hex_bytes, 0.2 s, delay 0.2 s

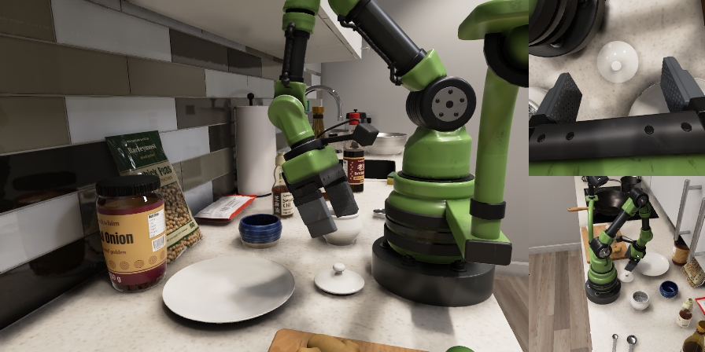R 100 170 512, 36 91 -22, -51 -1 -86, 94. Camera 286, -1 20 98, 100 4 0

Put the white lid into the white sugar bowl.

7FE7FD8217FE80F7CB000
